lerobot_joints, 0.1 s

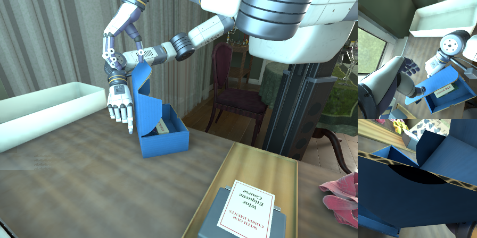R joints 59 9 -56 43 93 -70 -72, 632 -1 782, -5 14 -99, 1 99 14, 69, tips 15 -11 124, 15 104 124, 6 44 74, -10 40 66, -21 39 59. L joints 83 17 -72 82 60 -94 60, 611 23 998, -24 0 -97, -97 0 24, 49, tips 15 -15 124, 21 -79 125, 4 -79 125, -13 -79 122, -28 -81 109. Torso joints 664. Camera 632 576 1099, -26 -84 -47, -96 29 2
{"right_j1.pos": 59.0, "right_j2.pos": 9.1, "right_j3.pos": -56.3, "right_j4.pos": 43.5, "right_j5.pos": 93.4, "right_j6.pos": -69.7, "right_j7.pos": -72.0, "right_grip.pos": 72, "right_thumb_x.pos": 15.0, "right_thumb_y.pos": -10.5, "right_thumb_z.pos": 123.5, "right_index_x.pos": 15.3, "right_index_y.pos": 103.7, "right_index_z.pos": 124.4, "right_middle_x.pos": 6.3, "right_middle_y.pos": 44.0, "right_middle_z.pos": 74.1, "right_ring_x.pos": -9.6, "right_ring_y.pos": 40.2, "right_ring_z.pos": 65.6, "right_little_x.pos": -21.5, "right_little_y.pos": 39.4, "right_little_z.pos": 59.3, "left_j1.pos": 83.4, "left_j2.pos": 16.7, "left_j3.pos": -71.8, "left_j4.pos": 82.2, "left_j5.pos": 60.5, "left_j6.pos": -94.4, "left_j7.pos": 59.9, "left_grip.pos": 52, "left_thumb_x.pos": 14.8, "left_thumb_y.pos": -14.9, "left_thumb_z.pos": 124.4, "left_index_x.pos": 21.4, "left_index_y.pos": -79.1, "left_index_z.pos": 125.2, "left_middle_x.pos": 4.4, "left_middle_y.pos": -79.5, "left_middle_z.pos": 125.2, "left_ring_x.pos": -12.6, "left_ring_y.pos": -79.4, "left_ring_z.pos": 121.7, "left_little_x.pos": -27.9, "left_little_y.pos": -81.4, "left_little_z.pos": 109.3, "t1.pos": 664.0}

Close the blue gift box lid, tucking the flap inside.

{"right_j1.pos": 59.0, "right_j2.pos": 9.1, "right_j3.pos": -56.3, "right_j4.pos": 43.5, "right_j5.pos": 93.4, "right_j6.pos": -69.7, "right_j7.pos": -72.0, "right_grip.pos": 72, "right_thumb_x.pos": 15.1, "right_thumb_y.pos": -10.6, "right_thumb_z.pos": 123.8, "right_index_x.pos": 15.3, "right_index_y.pos": 103.7, "right_index_z.pos": 124.6, "right_middle_x.pos": 6.3, "right_middle_y.pos": 43.5, "right_middle_z.pos": 74.5, "right_ring_x.pos": -9.6, "right_ring_y.pos": 40.2, "right_ring_z.pos": 65.4, "right_little_x.pos": -21.3, "right_little_y.pos": 39.4, "right_little_z.pos": 59.1, "left_j1.pos": 82.4, "left_j2.pos": 17.4, "left_j3.pos": -72.0, "left_j4.pos": 84.6, "left_j5.pos": 60.0, "left_j6.pos": -94.6, "left_j7.pos": 61.4, "left_grip.pos": 52, "left_thumb_x.pos": 14.8, "left_thumb_y.pos": -15.3, "left_thumb_z.pos": 124.4, "left_index_x.pos": 21.3, "left_index_y.pos": -78.6, "left_index_z.pos": 125.2, "left_middle_x.pos": 4.4, "left_middle_y.pos": -78.9, "left_middle_z.pos": 125.2, "left_ring_x.pos": -12.5, "left_ring_y.pos": -79.0, "left_ring_z.pos": 121.7, "left_little_x.pos": -27.7, "left_little_y.pos": -80.7, "left_little_z.pos": 109.3, "t1.pos": 664.0}
